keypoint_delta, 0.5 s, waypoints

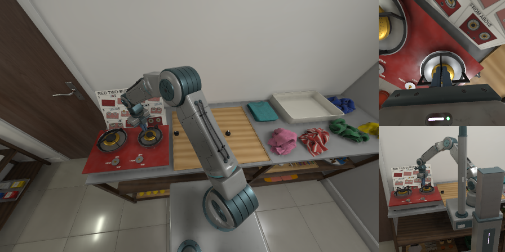R -274 607 475, 1 100 -1, 63 0 78, 3. Base. Camera 759, 0 78 63, 100 0 0

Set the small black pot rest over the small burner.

R500512500503499503498499496 B500500500
